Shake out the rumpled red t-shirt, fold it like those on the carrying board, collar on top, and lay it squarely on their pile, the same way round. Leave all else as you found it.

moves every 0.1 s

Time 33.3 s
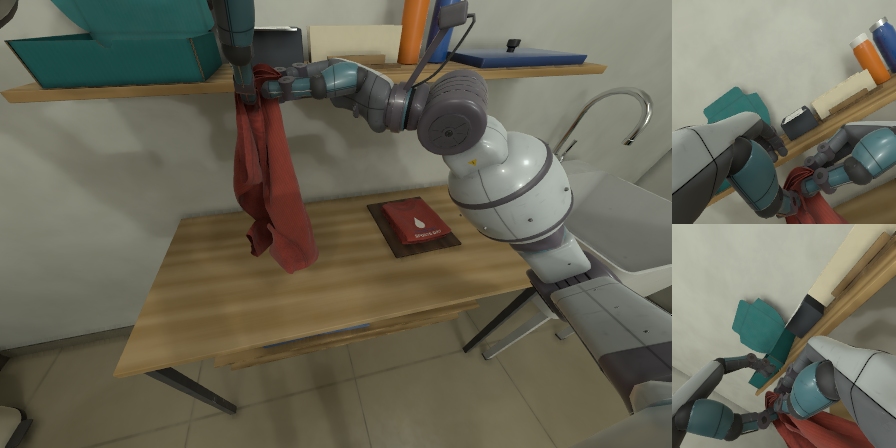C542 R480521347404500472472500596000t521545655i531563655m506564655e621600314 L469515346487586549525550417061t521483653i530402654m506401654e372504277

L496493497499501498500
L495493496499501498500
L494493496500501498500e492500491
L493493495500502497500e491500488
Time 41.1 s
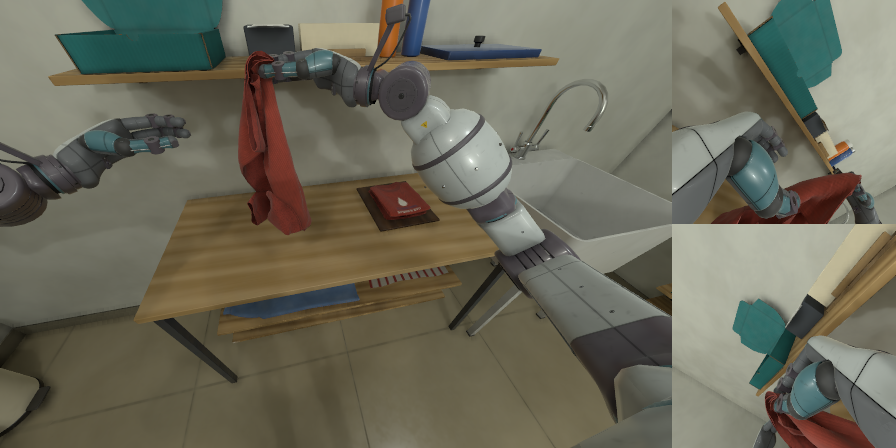C542 R471520378404500472472500596000t521545655i531563655m506564655e607596325 L421544361596499528528500404060t521482653i530402654m506401654e342572216

Le507522503
Le508523504
Le510525505
Li500501500m500501500e511525505
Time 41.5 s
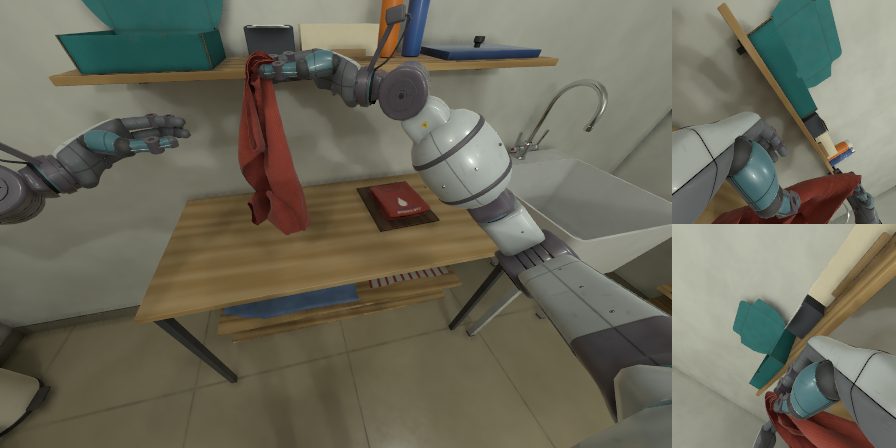C542 R471520378404500472472500596000t521545655i531563655m506564655e607596325 L421544361596499528528500404060t521482653i530402654m506401654e345582218

R500500500500502500500 L502500500499498501500t500496500i500504500m500504500e505512502
R500500500500504500500 L505499499498496502500i500505500m500505500e497494498
R500500499500505500500 L508497497498495503500t500496500e491479495
R500500498500506500500 L510497496498494504500t500495500i500503500
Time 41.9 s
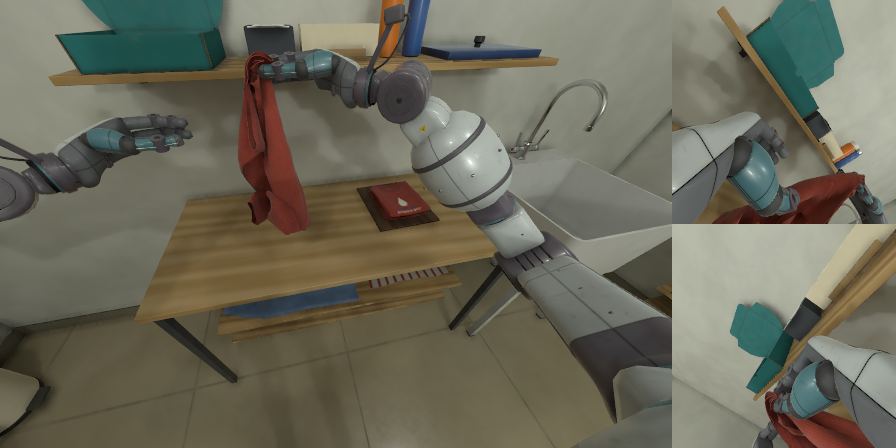C542 R471521378402500478478500598000t521545655i531563655m506564655e607597325 L423543361594503534534498406052t522478653i530406655m506406654e345581217

R500500498500508500500 L510497496497492505500t500501500i500501500
R500500499500509500500 L511498496497492505500t500499500i500501500m500501500
R500500498500509500500 L512498496496492505500i500499500
R500500499500509500500 L512497497496491505500t500499500
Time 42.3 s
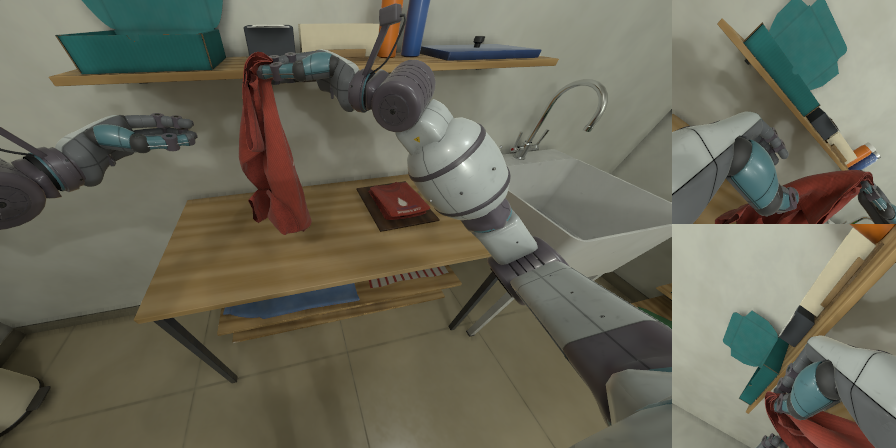C542 R471521378400500491491500600000t521545655i531563655m506564655e604600324 L428543360589512545546497411050t522477653i530407655m506407654e343575216

R500500499500509501500 L512496497496490506500e504507511
R500500499500509500500 L514497497496490506500m500499500e505507515
R500500499500509500500 L515496496496490506500
R499500498500509500500 L515497496496490506500
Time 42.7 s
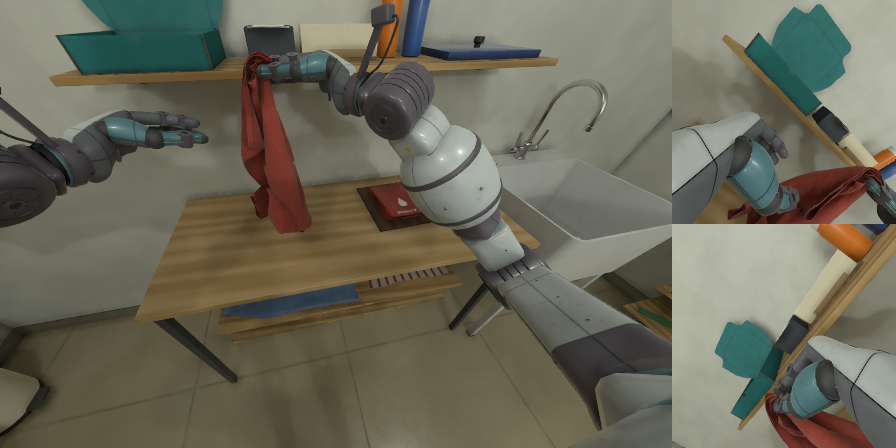C542 R471521378400500504504500600000t521545655i531563655m506564655e599605323 L433542359579523557559496419050t522477653i530406655m506406654e345579222

R499501499500510500500 L514497497496490506500
R499500499500509500500 L514496497496490506500
R500500499500508500500 L514497497495490506500
R500500499500507500500 L515497497495491506500
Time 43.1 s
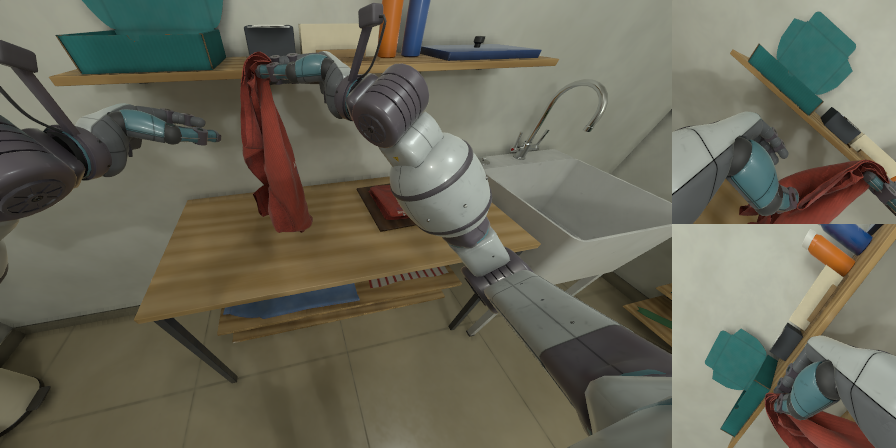C542 R471521378401500517517500599000t521545655i531563655m506564655e593608323 L439541358567533566571496430050t522477653i530406655m506406654e348580234

R500500499500507500500 L515497497496492505500
R499500499500506500500 L513497498497492505500
L512498498497492505500e510493530
R500500500 L511498498496493505500
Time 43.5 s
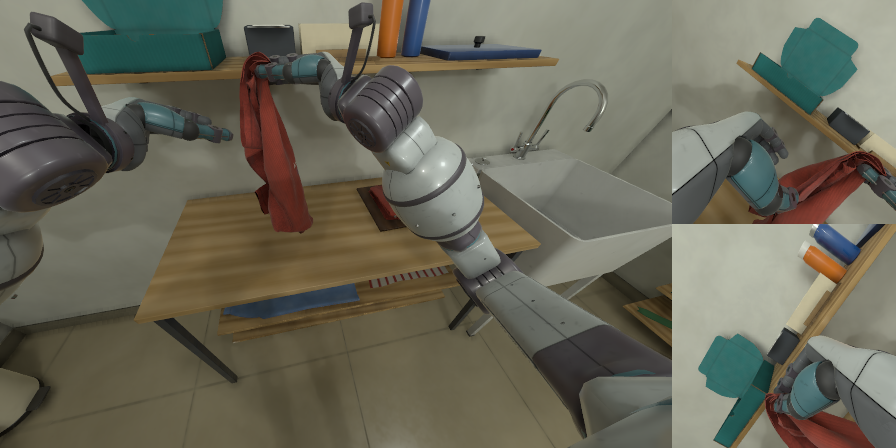C542 R470521378403500524524500597000t521545655i531563655m506564655e589610324 L443540357556541572579499439050t521477653i530406655m506406654e353579247

L510498498496494504500
L509499498497495504500
L506499499
L502500500500499501500
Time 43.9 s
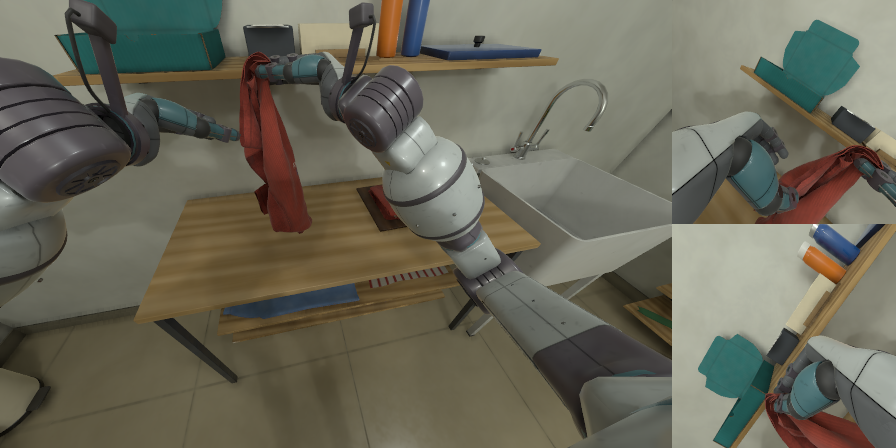C542 R470521378403500524524500597000t521545655i531563655m506564655e588610324 L446540357550545574583500444050t522477653i530406655m506406654e356576256

L499500500500499500500
hold
hold
hold
hold
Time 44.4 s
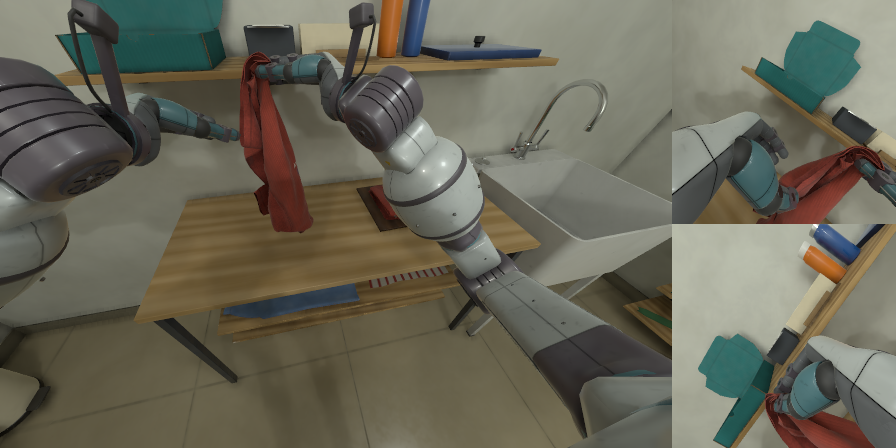C542 R471521378403500524524500597000t521545655i531563655m506564655e589610324 L446540357549546574583500445050t522477653i530406655m506406654e356576256

hold
hold
hold
hold
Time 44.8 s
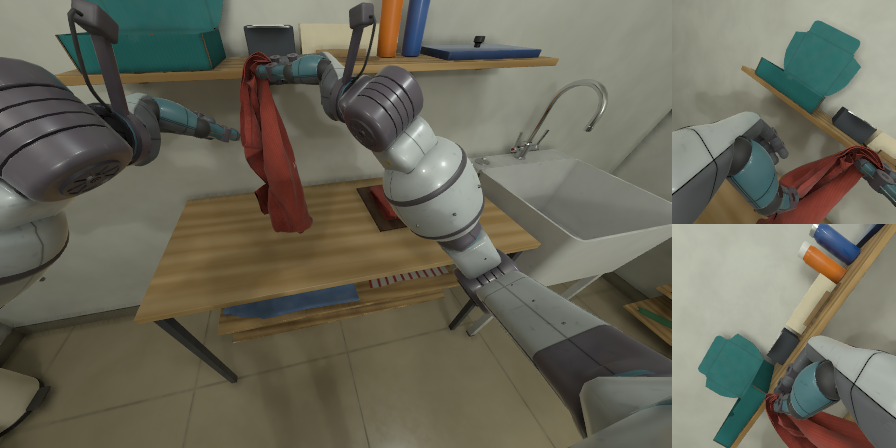C542 R471521378403500524524500597000t521545655i531563655m506564655e589610324 L446540357549545574583500444050t522477653i530406655m506406654e356576256

hold
hold
hold
hold
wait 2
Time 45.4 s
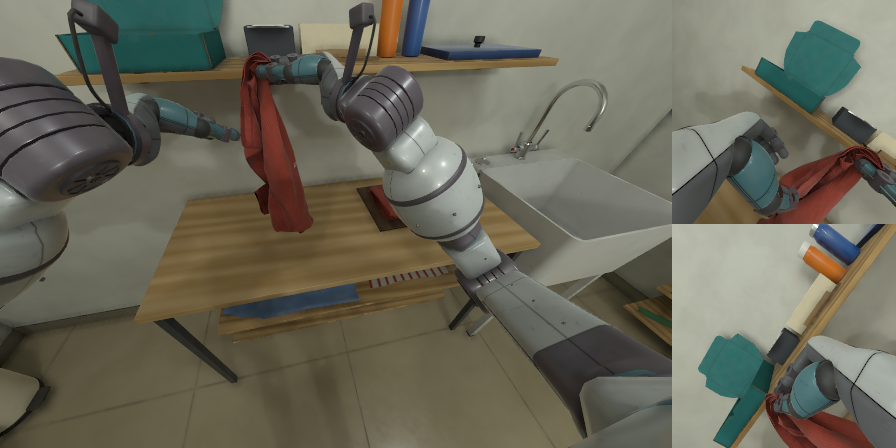C542 R471521378403500524524500597000t521545655i531563655m506564655e589610324 L446540357549545574583500444050t522477653i530406655m506406654e356576256

L503501502
L505504505
L507506508
L509507509
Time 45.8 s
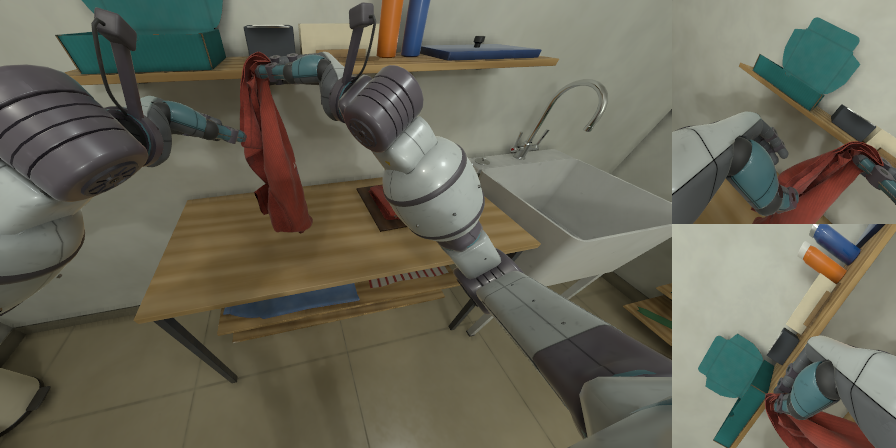C542 R471521378403500524524500597000t521545655i531563655m506564655e589610324 L448542359550546574583500444050t522477653i530406655m506406654e358578259

L509507510
L509507511
L510507511e507502509
L510507510
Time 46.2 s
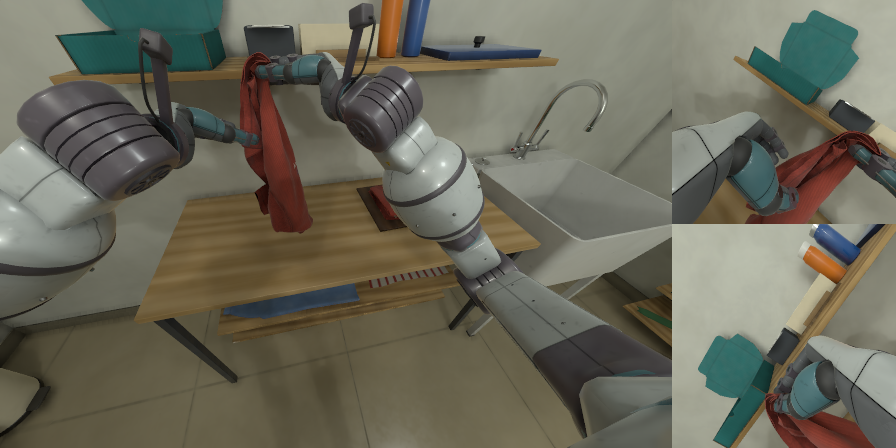C542 R470521378403500524524500597000t521545655i531563655m506564655e589610324 L452545364550545574583500444050t522477653i530406655m506406654e362580263

L509506509
L508507509
L508506508
L506505506
